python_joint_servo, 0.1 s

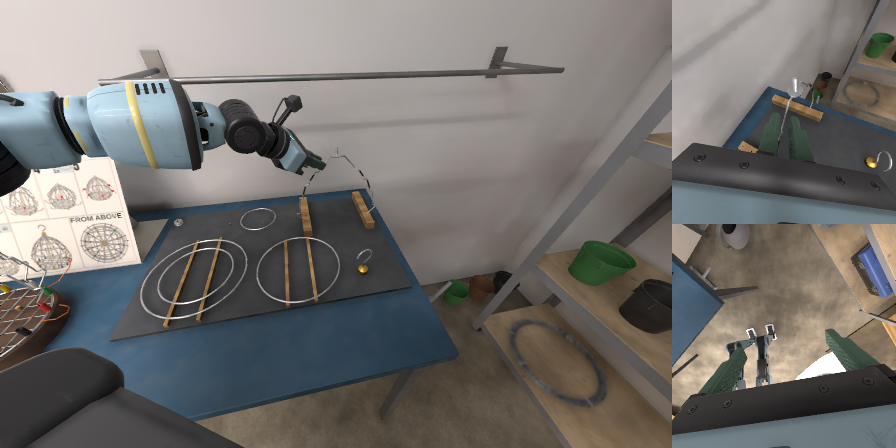R joints 145 71 -81 118 -66 114 -127, 383 -354 275, -1 0 -100, -1 -100 0, 110. L joints -33 132 60 91 92 -27 0, 705 233 221, 71 -40 -58, -63 -73 -27, 13. Torso joints 356. Base. Head 18 40. Camera 213 26 466, 73 24 -64, 31 -95 0
right.servo_j([2.533, 1.239, -1.410, 2.057, -1.150, 1.993, -2.209])
right.gripper.move(0.110)
left.servo_j([-0.571, 2.312, 1.052, 1.595, 1.606, -0.472, -0.005])
left.gripper.move(0.013)
torso.move(0.356)
base.move(0.000, 0.000, 0.000)
head.move(0.315, 0.699)

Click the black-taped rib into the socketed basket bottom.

right.servo_j([2.536, 1.239, -1.408, 2.057, -1.146, 1.995, -2.207])
left.servo_j([-0.610, 2.340, 1.075, 1.556, 1.595, -0.463, -0.004])
torso.move(0.354)
head.move(0.316, 0.699)
